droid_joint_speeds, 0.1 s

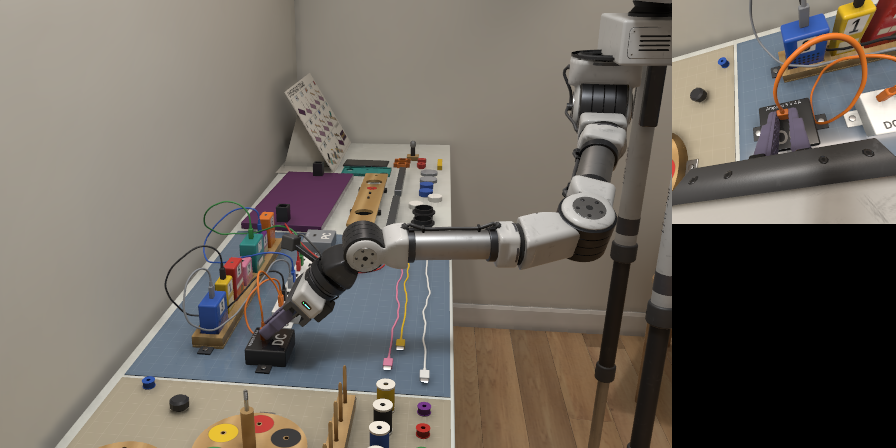R joints -82 67 82 74 -76 -46 15, 828 424 814, 72 0 -69, 0 -100 0, 14. Torso joints 633. Base. Camera 551 1435 1381, 15 -93 -34, -99 -15 -2

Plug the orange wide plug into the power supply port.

[-0.02, -0.03, -0.01, 0.02, 0.01, 0.05, 0.03, 1.00, 0.004, 0.000, 0.000, 0.00]
